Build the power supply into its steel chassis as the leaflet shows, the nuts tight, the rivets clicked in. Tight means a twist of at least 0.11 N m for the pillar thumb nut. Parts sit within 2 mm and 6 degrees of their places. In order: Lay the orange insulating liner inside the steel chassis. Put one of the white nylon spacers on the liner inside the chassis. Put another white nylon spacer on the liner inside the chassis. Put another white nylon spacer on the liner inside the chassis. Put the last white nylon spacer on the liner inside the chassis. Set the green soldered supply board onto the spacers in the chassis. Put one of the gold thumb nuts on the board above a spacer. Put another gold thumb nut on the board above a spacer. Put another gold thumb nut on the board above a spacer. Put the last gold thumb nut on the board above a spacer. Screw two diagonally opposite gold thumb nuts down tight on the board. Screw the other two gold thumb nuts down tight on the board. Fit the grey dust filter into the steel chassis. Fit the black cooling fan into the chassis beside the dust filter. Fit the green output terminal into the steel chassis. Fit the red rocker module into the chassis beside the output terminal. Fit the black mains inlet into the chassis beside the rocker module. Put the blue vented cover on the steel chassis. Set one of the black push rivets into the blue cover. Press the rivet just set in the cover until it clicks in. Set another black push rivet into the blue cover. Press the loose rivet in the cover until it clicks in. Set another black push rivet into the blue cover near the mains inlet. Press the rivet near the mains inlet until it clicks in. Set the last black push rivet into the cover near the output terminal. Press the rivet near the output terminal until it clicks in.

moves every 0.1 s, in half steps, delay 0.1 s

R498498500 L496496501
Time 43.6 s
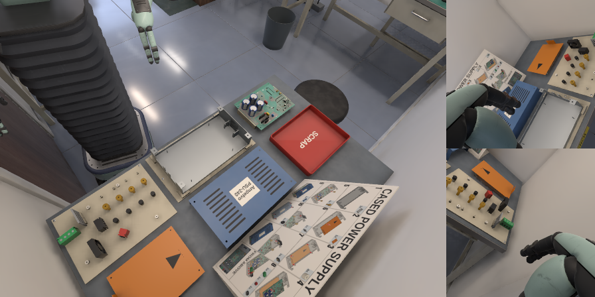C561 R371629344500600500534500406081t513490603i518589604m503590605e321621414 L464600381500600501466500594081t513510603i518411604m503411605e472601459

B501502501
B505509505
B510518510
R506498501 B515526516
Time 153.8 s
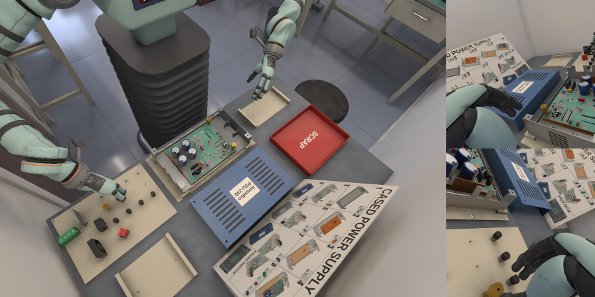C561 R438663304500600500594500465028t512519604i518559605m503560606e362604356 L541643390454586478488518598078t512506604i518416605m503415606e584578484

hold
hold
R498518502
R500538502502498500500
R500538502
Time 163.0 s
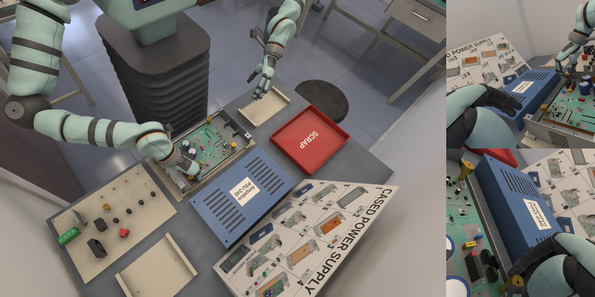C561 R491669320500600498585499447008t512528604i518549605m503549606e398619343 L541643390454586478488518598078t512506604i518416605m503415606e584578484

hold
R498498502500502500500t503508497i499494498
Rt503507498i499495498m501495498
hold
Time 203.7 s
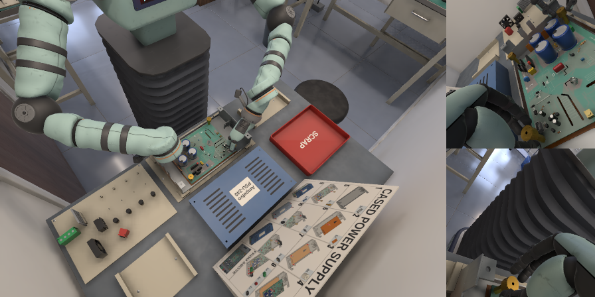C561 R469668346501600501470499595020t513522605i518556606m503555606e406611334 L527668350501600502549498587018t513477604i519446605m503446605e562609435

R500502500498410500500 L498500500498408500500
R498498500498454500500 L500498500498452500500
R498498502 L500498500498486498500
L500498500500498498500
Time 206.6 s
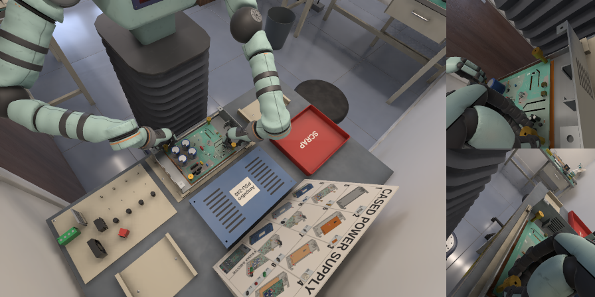C561 R469668346500600500582500557008t512528604i518549605m503548605e382615347 L527668349499600499598500480008t514472604i518450605m503452604e528596404

Rt503509497i499495498m501497498 Le496500499
R500496502t503510497
Rt503512496i499494498
Rt503510497i500495498m500497499 Lt498489496i499507498m500503499
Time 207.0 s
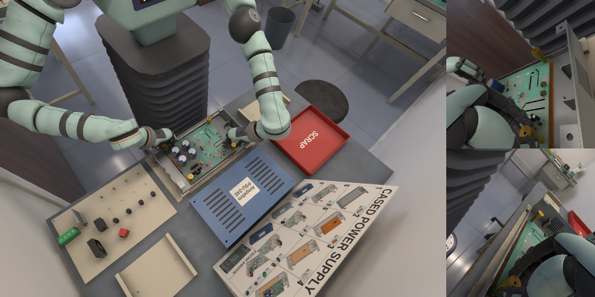C561 R469668346500600500582500557009t512527604i518549605m504548605e382615347 L527669349500600499598500480008t513471604i518450605m504451605e528596404

Rt501504499i500497499m500499499 Lt499495499i500503499m500501500e518508509
R501496504500498500500t500499500i500499500m499500500 L497498505502498500500t500501500i500499500m500499500e542520524
R501496504500480500500t500498500i500501500m500501500 L497496505500480500500t500501500e579534547
R500494502500460500500t500498500i500502500m500502500 L499494504500460500500t500501500i500498500m500498500
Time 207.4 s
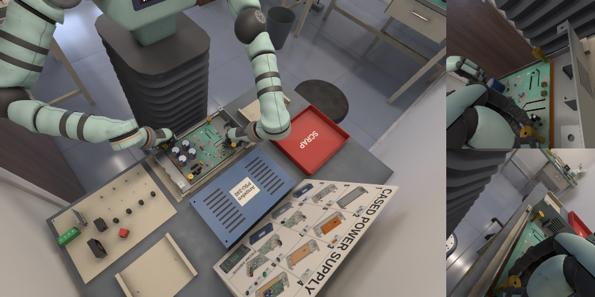C561 R469668346500600500581500559011t512526604i518550605m503549605e382615347 L527669349500600500598500482011t514473605i519449605m504451605e532598406

R500494502500452500500t500498500i500503500m501503500 L500494508500452500500t499501500i500498500m500497500
R498494502500450500500t499497500i500503500m500503500 L500494508500450500500t500503500i500497500m500496500
R498494502500438500500e548498474 L499494504500438500500t500503499
R498496502498412500500t500499500m500503500 L500496502500412500500
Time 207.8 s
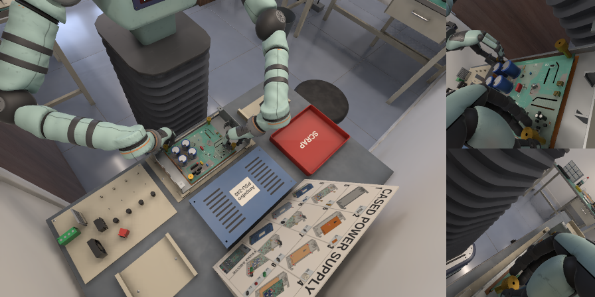C561 R469668346500600500547500588017t512523604i518553605m503552605e391613341 L527668349501600500596499527017t513476605i519446605m504447605e553606423

R500496502498394500500i500501500m500503500 L501496504498394500500t500501500m500498501
R502494500500390502500 L501496504496390503500m500498500
R500496500500392502500i500501500 L497498505498392502500i499500499e515524546
R500500502498390500500 L495500503500392502500t500499500i499500500m500499500
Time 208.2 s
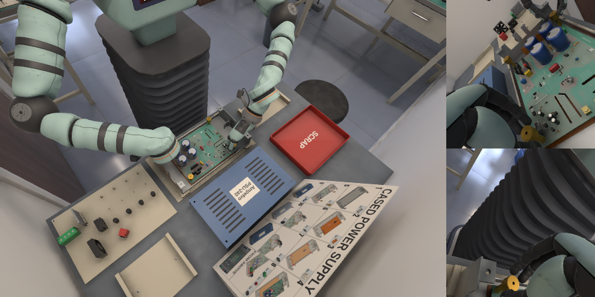C561 R469668346500600501467499595019t512523604i518554605m503555605e409610334 L527668350501600501546498589020t513477605i519445605m503445605e563608436

R500502502498396500500 L498500498498396500500
R500500500498436502500 L500498498496434501500
L500496500498476498500
R500498502498498500500 L500498502500496498500
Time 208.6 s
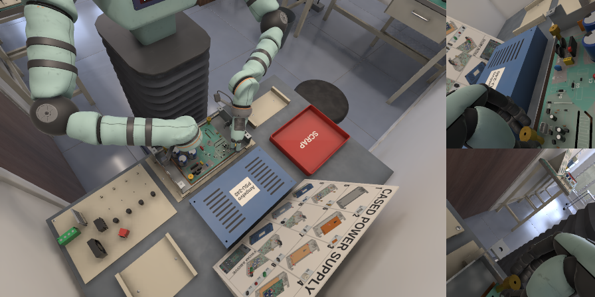C561 R469668345500600500426500567019t513523604i518555605m503555605e418608332 L526668350500600500498500600020t513477604i518445606m503445605e558616439

hold
R498498502500500500500t500503500i499498500m500498500 L502498502t500497500i500504500m500503500
Rt500505500i499495500m500495500 L502498500500504500500t500495500i500506500m500505500
R499498504500502500500t500505500 L500498500500508500500i500506500
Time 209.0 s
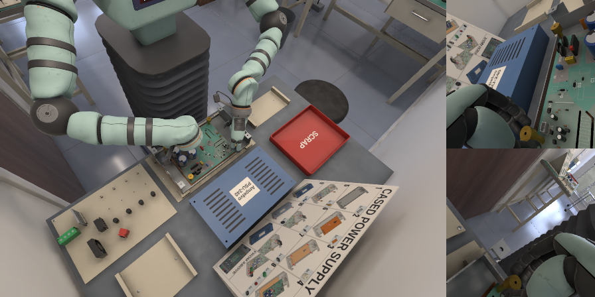C561 R469668345500600500426500567015t513525604i518553605m503553605e419608332 L527669349500600500499500600015t513475605i518448606m503447605e558616439

Rt500505500i500495500m500495500 L500498500500506500500t500495500m500505500
R498498502500502500500t499500500i500499500m500495500 L500498502500504500500t499500500i500501499m500505500
Rm500495500 Lm500505500
R500498502500510500500t500505498i500497499m500500499 L500498502500510500500t500500499m500505500
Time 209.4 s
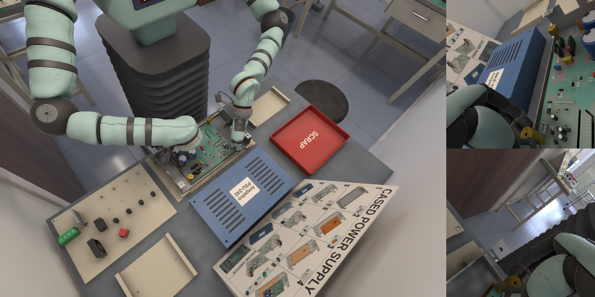C561 R469668346500600500427500568012t513526605i518551606m503549606e418608332 L527669349500600500503500600012t513474605i518449606m503451606e559616439

R500498502500550500500t501511497i500494498m500499499e473514508 L499500504502550500500t500493498i500506499m500501499
R499498504500590500500t501513497i500493498 L499500504502590500500t501488497i499508498m500501498e526450478
R499498504500606500500t501511497m501497499 L501498504500604500500t501487496i499509497m500503497
R499498504500606500500t501512497i499493498 L502496502498606500500t501486496i499510497m500504498
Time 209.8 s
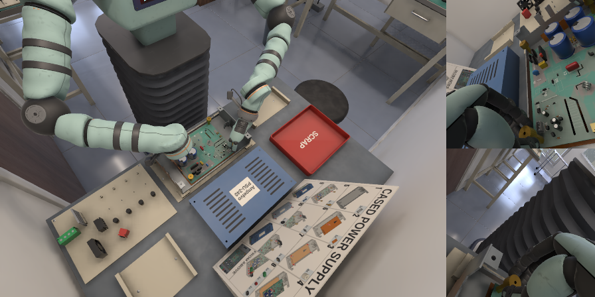C561 R469668346500600500476500597009t512528605i518550605m503549605e408611334 L527669349501600501555498583009t513472604i518450606m503452605e562608435

R499496504500610498500t502513496i499492497m501497498 L502496502498612500500i499511496
R499498504500614498500t503514495i499492497m500496498e410518541 L500496502498614502500t499487496
R501498504500596500500 L498496502500598502500
R501496504500572500500 L498496502500574500500
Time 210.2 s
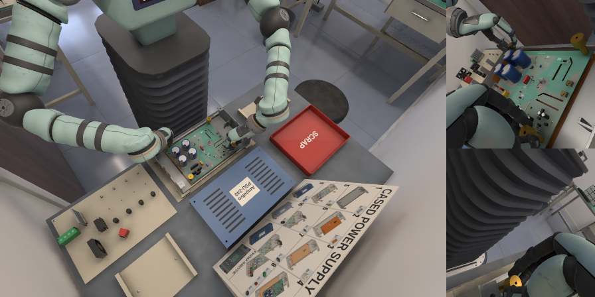C561 R469668346500600500546500589008t511528604i518549605m504549605e393614340 L527669349500600500597500525008t514471604i518450606m503453605e554606424

R501496504500558498500 L500498502500560500500
R501498504500554498500 L499498504500552500500
R501496504500540500500 L497496507500534498500e406462439
R501496504500518500500 L495496507500514498500
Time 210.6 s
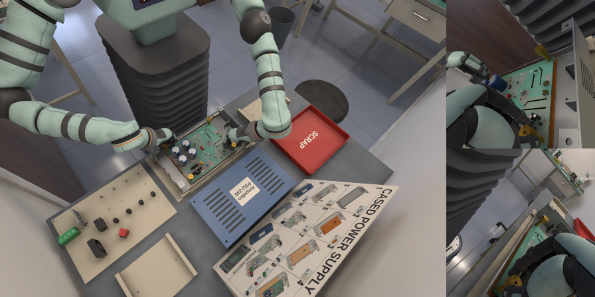C561 R469668346499600500581500558008t512528604i518549605m503549605e382615347 L527669349500600499598500481008t514472604i518450606m503453605e532598406

L497496507
R501496504 Lt498486495m501502499
Rt504513496
Rt502506498i500496498m500498499 Lt499494498i500505498m500501499
